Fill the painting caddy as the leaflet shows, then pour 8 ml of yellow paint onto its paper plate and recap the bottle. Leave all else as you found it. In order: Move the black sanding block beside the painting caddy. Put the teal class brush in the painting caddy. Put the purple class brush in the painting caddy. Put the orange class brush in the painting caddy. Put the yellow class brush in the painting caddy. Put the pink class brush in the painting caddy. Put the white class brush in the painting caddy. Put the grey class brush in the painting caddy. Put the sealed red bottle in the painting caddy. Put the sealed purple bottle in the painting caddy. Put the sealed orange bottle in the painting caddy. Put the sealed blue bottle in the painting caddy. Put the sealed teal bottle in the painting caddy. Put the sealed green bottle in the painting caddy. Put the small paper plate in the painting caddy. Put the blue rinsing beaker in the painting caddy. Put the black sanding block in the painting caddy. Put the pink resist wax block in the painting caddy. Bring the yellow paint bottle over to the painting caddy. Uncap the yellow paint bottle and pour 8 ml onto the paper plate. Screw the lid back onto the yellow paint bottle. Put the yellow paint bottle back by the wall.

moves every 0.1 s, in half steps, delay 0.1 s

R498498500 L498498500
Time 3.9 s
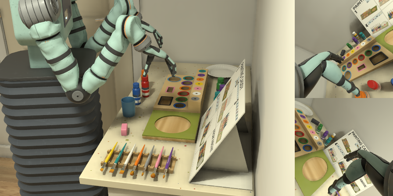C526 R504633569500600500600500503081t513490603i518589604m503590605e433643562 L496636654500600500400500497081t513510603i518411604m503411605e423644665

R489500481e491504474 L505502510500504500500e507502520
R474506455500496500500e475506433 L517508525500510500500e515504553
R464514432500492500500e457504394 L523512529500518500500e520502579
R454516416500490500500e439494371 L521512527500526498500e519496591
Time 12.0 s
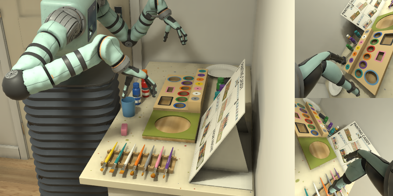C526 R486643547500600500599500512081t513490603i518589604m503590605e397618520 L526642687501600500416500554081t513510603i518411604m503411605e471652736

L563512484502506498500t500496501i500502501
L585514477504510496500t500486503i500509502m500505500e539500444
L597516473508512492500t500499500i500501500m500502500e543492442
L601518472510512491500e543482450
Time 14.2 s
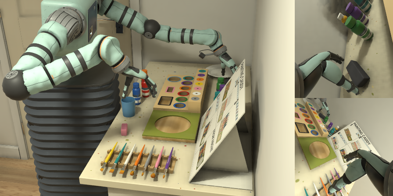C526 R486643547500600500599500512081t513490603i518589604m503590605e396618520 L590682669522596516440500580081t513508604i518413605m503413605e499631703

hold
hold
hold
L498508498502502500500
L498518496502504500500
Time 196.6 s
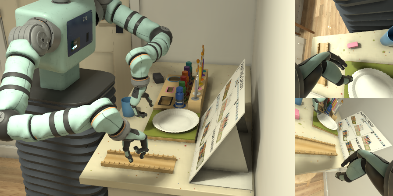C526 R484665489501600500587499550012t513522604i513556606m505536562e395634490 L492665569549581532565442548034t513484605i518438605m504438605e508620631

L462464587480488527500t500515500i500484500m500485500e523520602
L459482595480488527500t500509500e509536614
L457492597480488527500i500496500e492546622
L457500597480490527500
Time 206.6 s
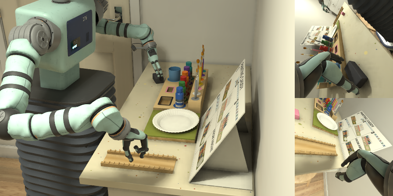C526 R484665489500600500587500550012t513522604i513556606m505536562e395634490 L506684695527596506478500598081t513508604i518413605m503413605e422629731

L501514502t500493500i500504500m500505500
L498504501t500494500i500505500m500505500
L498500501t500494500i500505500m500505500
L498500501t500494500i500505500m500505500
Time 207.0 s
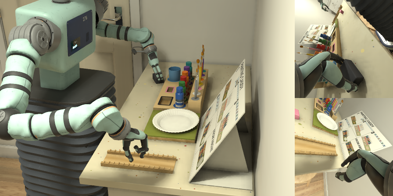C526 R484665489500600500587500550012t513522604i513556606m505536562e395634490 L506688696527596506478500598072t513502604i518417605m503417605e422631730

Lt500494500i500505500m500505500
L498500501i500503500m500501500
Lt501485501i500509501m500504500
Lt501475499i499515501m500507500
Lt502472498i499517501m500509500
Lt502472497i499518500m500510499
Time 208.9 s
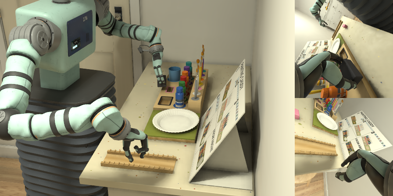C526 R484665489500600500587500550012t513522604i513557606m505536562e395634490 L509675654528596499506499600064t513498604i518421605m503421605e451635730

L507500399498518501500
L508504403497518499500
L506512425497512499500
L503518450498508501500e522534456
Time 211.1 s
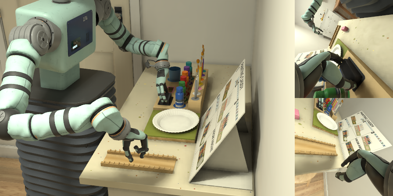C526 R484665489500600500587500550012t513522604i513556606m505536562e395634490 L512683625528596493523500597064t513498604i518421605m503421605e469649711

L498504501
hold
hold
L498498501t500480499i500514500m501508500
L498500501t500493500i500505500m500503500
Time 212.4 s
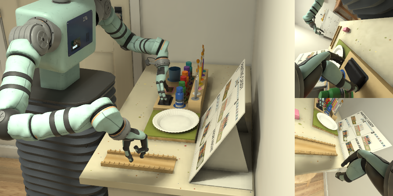C526 R484665489500600500587500550012t513522604i513556606m505536562e395634490 L512678625528596493524500597076t513504604i518416605m503416605e472647712

L508442435519526506500t500498500i500502500m500503500e615464431
L510462417520526507500t500499500i500501500m500503500e609470408
L511478408520526507500t500507499i500498499m500501500e594474392
L508492407519526506500e574478385
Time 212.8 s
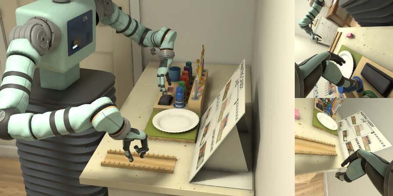C526 R484665489500600500587500550012t513522604i513557606m505536562e395634490 L513666612524597502540489591059t513494605i518424606m503422605e495640698

L506502408519526506500e556480381
L508512412517526506500t500502500e539482383
L508532424517526506500e519492392
L505552440517526504500
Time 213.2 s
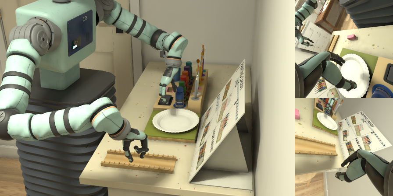C526 R484665489500600500587500550012t513522604i513557606m505536562e395634490 L515668591520597513558478578062t513498604i518423605m503423605e508635672

L500556466511518502500
L498550490504508500500
L499530503500502500500
hold
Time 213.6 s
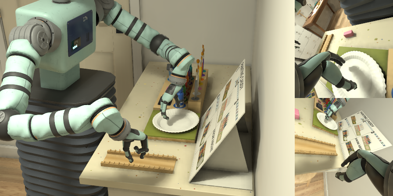C526 R484665489500600500587500550012t513522604i513556606m505536562e395634490 L516679582520596520569472567063t513499605i518423605m503423605e507636657

hold
hold
L496510500
L493522498
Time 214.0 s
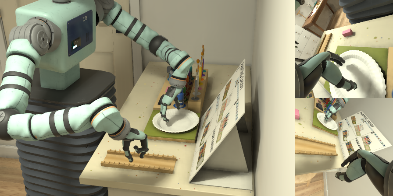C526 R484665489500600500587500550012t513522604i513556606m505536562e395634490 L516681583520596519569472567063t513499605i518423605m503423605e506637658

L486522497
L481514494
L483506494
L485500495
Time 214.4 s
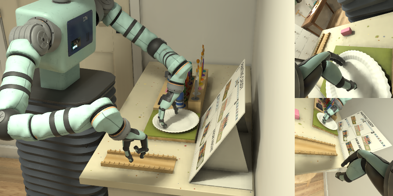C526 R484665489500600500587500550012t513522604i513556606m505536562e395634490 L513685581520596519569472567063t513499605i518423605m503423605e504640657

L487496494
L488496496
L488498496
L490498497
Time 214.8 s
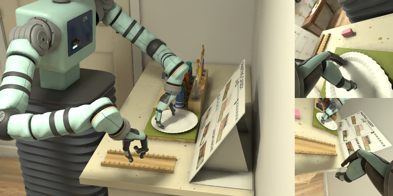C526 R484665489500600500587500550012t513522604i513556606m505536562e395634490 L511686580520596519569472567063t513499605i518423605m503423605e504640656

L493496498
hold
hold
hold
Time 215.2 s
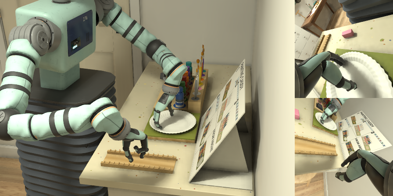C526 R484665489500600500587500550012t513522604i513556606m505536562e395634490 L509686579520596519569472567063t513499605i518423605m503423605e504641655

hold
hold
L500498504
hold
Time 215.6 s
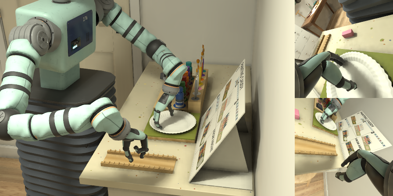C526 R484665489500600500587500550012t513522604i513556606m505536562e395634490 L509686579520596519569472567063t513499605i518423605m503423605e504640655

hold
hold
L501486504
L502476506
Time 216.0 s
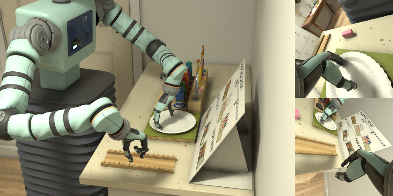C526 R484665489500600500587500550012t513522604i513556606m505536562e395634490 L509686579520596519569472567063t513499605i518423605m503423605e504641655

L504472505
L504474505
L501484504
hold
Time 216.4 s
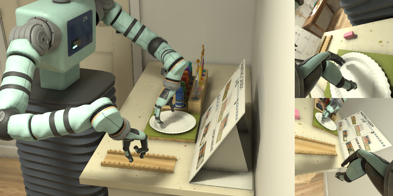C526 R484665489501600500587500550012t513522604i513556606m505536562e395634490 L510681580520596519569472567063t513499605i518423605m503423605e506638656

L499496503
hold
hold
Le509488501
Le523470504
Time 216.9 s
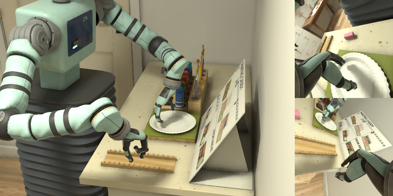C526 R484665489500600500587500550012t513522604i513556606m505536562e395634490 L510680580520596519569472567063t513499605i518423605m503423605e506638656

Le527462505
hold
hold
hold
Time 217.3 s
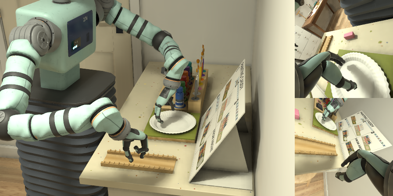C526 R484665489500600500587500550012t513522604i513556606m505536562e395634490 L511680580520596519569472567063t513499605i518423605m503423605e510632657

L483492500499508503500
L470486499499516503500
L472488500498526505500
L477492500496532508500
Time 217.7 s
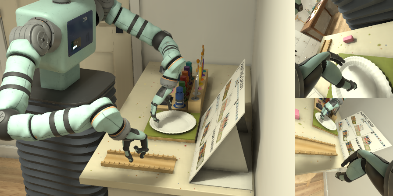C526 R484665489500600500587500550012t513522604i513557606m505536562e395634489 L507679579520596517575474561063t513499605i518423605m503423605e510632656

L479494501496536508500
L481496501496536508500
L480496499498536507500
L481496501498536507500
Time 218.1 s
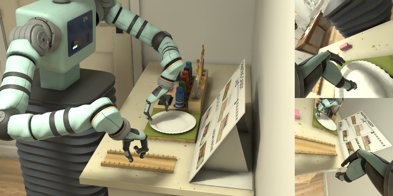C526 R484665489500600500587500550012t513522604i513556606m505536562e395634490 L502678579518598509590480539063t513499605i518423605m503423605e510631654

L479496501496536508500
L479496501496536508500
L481498501496536506500
L480498499496536506500
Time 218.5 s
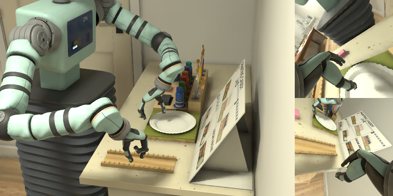C526 R484665489500600500587500550012t513522604i513556606m505536562e395634490 L498678578514599503598486512063t513499605i518423605m503423605e510631650

L480496499498536507500
L481496501498536507500
L479496501496536508500
L479498501496536508500
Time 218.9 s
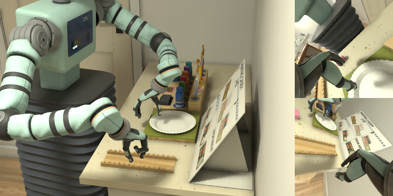C526 R484665489500600500587500550012t513522604i513556606m505536562e395634490 L494678578509600497598491485063t513499605i518423605m503423605e509630645

L481498501498536507500
L481496501498536507500
L480496499496536508500
L480498499496536508500
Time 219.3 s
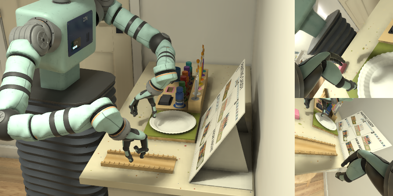C526 R484665489500600500587500550012t513522604i513556606m505536562e395634489 L489678577501600494591496458063t513499605i518423605m503423605e508629640

L480498499496536506500
L481496501496536506500
L481496501498536507500
L480498499498536507500
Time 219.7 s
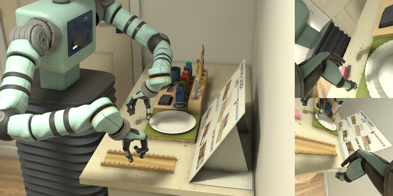C526 R484665489500600500587500550012t513522604i513557606m505536562e395634489 L485678577494599492575499434063t513499605i518423605m503423605e506628635

L480498499496536508500
L481498501496536508500e495484474
L480498499496536506500e495480474
L482498498496536506500e494480472
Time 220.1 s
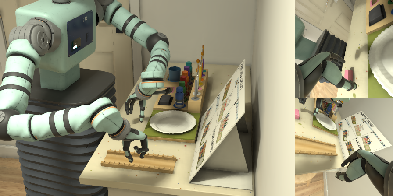C526 R484665489500600500587500550012t513522604i513556606m505536562e395634490 L481678576486599492554501416063t513499605i518423605m503423605e505626629

L480500499498536507500e492484473
L480500499498536507500e492484473
L480498499496536508500e491484476
L480498499496536508500e489488476
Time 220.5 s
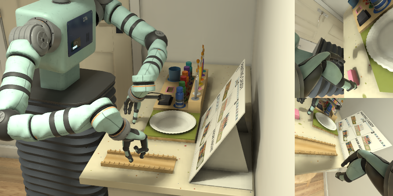C526 R484665489500600500587500550012t513522604i513557606m505536562e395634490 L476679575479598495529502404063t513499605i518423605m503423605e503622624

L482500498496536506500e489486476
L481504501496534506500e487490477
L483508500498526505500
L483514500499516503500
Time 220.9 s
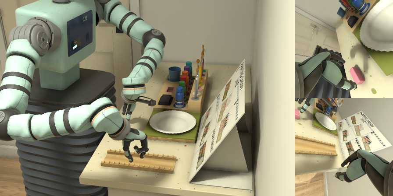C526 R484665489501600500587500550012t513522604i513556606m505536562e395634490 L472680575473596499503500400063t513499605i518423605m503423605e501619619

L490508502499508503500
L496500501
hold
hold
L499512503499498498500
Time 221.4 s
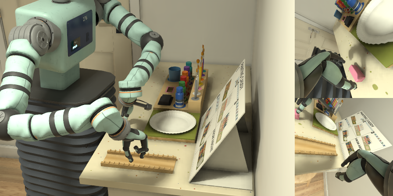C526 R484665489500600500587500550012t513522604i513556606m505536562e395634490 L471682574471596501497500400063t513499605i518423605m503423605e499621618

L499524503501496497500
L499528503501494497500
L500524504499494498500t500497500i500503500m500503500
L497514503t500495500i500505500m500505500e497504499
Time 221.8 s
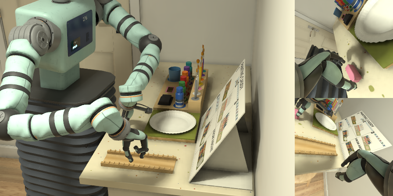C526 R484665489500600500587500550012t513522604i513556606m505536562e395634490 L471686574473596501500501400063t513499605i518423605m503423605e497624618

L499504503i500505500m500505500e502492493
L499500503t500495500i500505500m500505500e500492496
L499500503t500495500i500505500m500505500e499494496
L499500503i500505500m500505500e499496496
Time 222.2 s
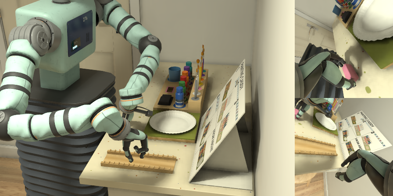C526 R484665489501600500587500550012t513522604i513557606m505536562e395634490 L471689575473596500501500400053t513494605i518429605m504428605e497624617

L499500503t500496500i500505500m500505500
Li500502500m500501500
Lt500487499i500507499m500503499
Lt501477496i500513498m500506498
Lt502474495i500515497m500508498
L499494503t502474495i500517497m500510498
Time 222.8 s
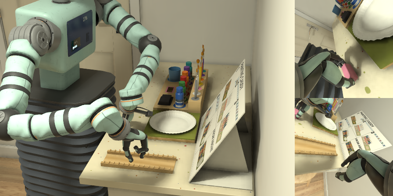C526 R484665489500600500587500550012t513522604i513556606m505536562e395634490 L471689575473596500501500400045t513490604i518433605m503432605e497624617

L499472503500496500500
L499448503500490500500
L500438504500478500500
L500438504500468500500
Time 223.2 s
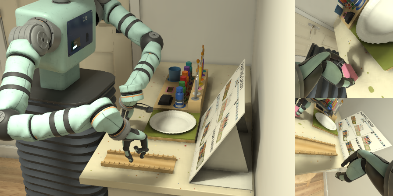C526 R484665489501600500587500550012t513522604i513556606m505536562e395634490 L471684575473596499505500400045t513490605i518433605m503432605e499620618

L500442504500464500500
L500442504501462502500
L501442508501462502500
L505442513501464502500
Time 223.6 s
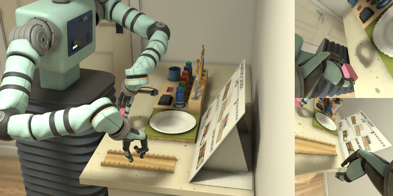C526 R484665489501600500587500550012t513522604i513556606m505536562e395634490 L471671575475596492531500405045t513490605i518434605m503432605e506612622

L508446521501464502500
L512452527500464500500
L518460538500464500500
L523468545501464502500
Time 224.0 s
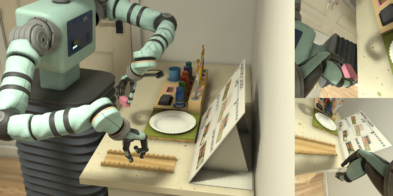C526 R484665489501600500587500550012t513522604i513556606m505536562e395634490 L473659578478596485556499417045t513490605i518434605m503433605e514606632

L524480547501464502500
L525488550501464502500
L526492552501464502500
L526496552500464500500t503474494i499516497
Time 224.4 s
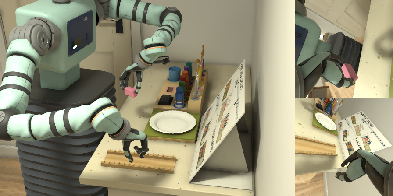C526 R484665489501600500587500550012t513522604i513556606m505536562e395634490 L479655588483596479577499436045t513490605i518434605m503433605e519605650

L525498550500464500500
L525498550501464502500
L526498552501464502500
L528498552500464500500
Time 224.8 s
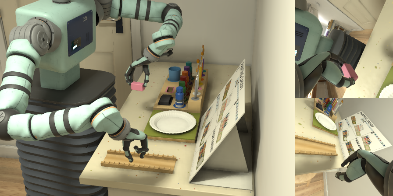C526 R484665489501600500587500550012t513522604i513556606m505536562e395634490 L485655599489596475592500460044t514490604i518433605m503433605e520605669

L525500550500464500500
L525498550500464500500
L525498550500464500500
L525498550500464500500
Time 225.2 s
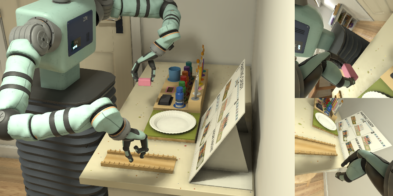C526 R484665489501600500587500550012t513522604i513557606m505536562e395634490 L492655609497596472599499488044t514490604i517433605m503433605e517604688

L527498550500464500500
L525498550501464502500
L525498550501464502500
L527498550500464500500
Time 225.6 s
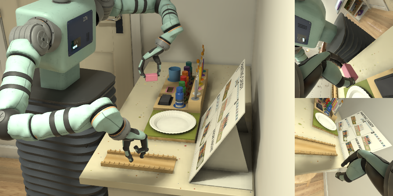C526 R484665489501600500587500550012t513522604i513556606m505536562e395634490 L498655620504596473599500516044t514490604i517433605m503433605e510600704

L527498550500464500500
L525498548500464500500t500474495
L525498548500464500500
L526498548500464500500
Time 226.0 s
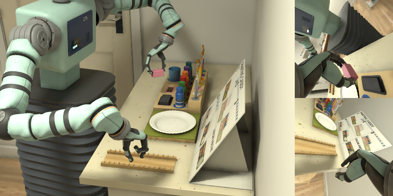C526 R484665489501600500587500550012t513522604i513556606m505536562e395634490 L504655631512596475590500543044t514490604i517433605m503433605e500595716

L525500548502464499500
L525504548502464499500
L526510546500464500500
L525516544500464500500
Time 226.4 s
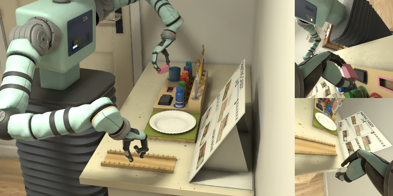C526 R484665489501600500587500550012t513522604i513556606m505536562e395634490 L511655642518596480575500566045t513490604i517433605m503433605e491588724

L522524541499464498500
L517534534499464498500
L512542526500464500500
L507548519500464500500
